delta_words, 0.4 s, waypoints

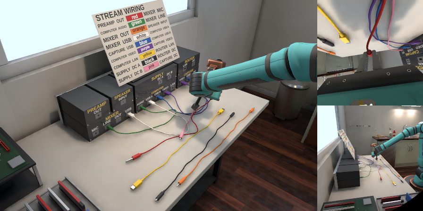R 253 613 999, 40 64 66, -86 1 52, 13. Camera 677, 0 56 83, 100 0 0

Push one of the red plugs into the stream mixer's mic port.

R left 137 up 20 near 91 ccw 23 close 13
